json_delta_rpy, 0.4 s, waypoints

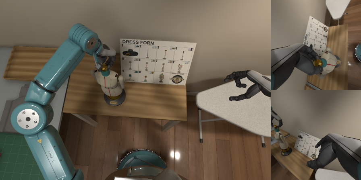R 457 -262 482, -10 56 -82, 99 17 0, 37, tips 15 11 124, 15 82 125, 6 43 74. L 548 227 414, -26 27 -93, -69 62 37, 26, tips 15 -25 125, 24 -66 126, 6 -66 126. Base. Camera 217 65 1095, 33 3 -95, 7 -100 -1

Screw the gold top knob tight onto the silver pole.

{"right": {"thumb": {"thumb_x": 0.0, "thumb_y": 0.1, "thumb_z": 0.0}, "index": {"index_x": 0.1, "index_y": -0.5, "index_z": 0.0}, "middle": {"middle_x": 0.0, "middle_y": 0.0, "middle_z": 0.1}}, "left": {"position": {"x": -0.7, "y": 0.2, "z": 0.6}, "rotation": {"roll": 0.0, "pitch": 0.4, "yaw": -6.5}, "grip": 0.07, "thumb": {"thumb_x": 3.4, "thumb_y": -33.1, "thumb_z": -12.4}, "index": {"index_x": -1.9, "index_y": 14.3, "index_z": -4.7}, "middle": {"middle_x": -1.0, "middle_y": 15.2, "middle_z": -7.2}}}
